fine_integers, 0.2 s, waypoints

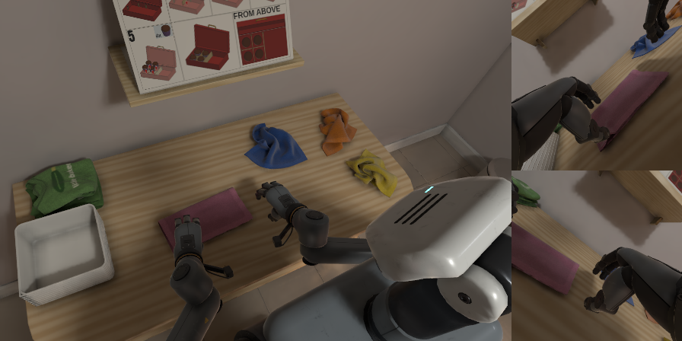R 461 -116 866, 35 2 -94, 94 1 35, 49, tips 16 14 123, 27 80 125, 6 80 124, -16 80 121. L 459 120 858, 34 -9 -94, -90 25 -35, 51, tips 16 -13 124, 27 -81 125, 6 -81 125, -16 -81 121. Base. Camera 66 227 1757, 48 -34 -81, -46 -88 10
46118,-11550,86634,20206,20466,3915,4936,1640,1398,12335,2657,7999,12453,560,7969,12431,-1556,8017,12095,45931,11961,85769,-17477,23021,-4119,5127,1642,-1294,12366,2662,-8059,12473,560,-8084,12466,-1563,-8094,12115,0,0,0

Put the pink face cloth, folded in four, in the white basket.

45617,-14673,88634,20664,20396,3458,4922,1653,1440,12335,2633,8045,12454,560,7950,12427,-1525,7969,12100,47473,10593,86769,-15024,25730,-3572,5340,1643,-1199,12366,2631,-8028,12475,560,-8204,12465,-1533,-8062,12118,0,0,7
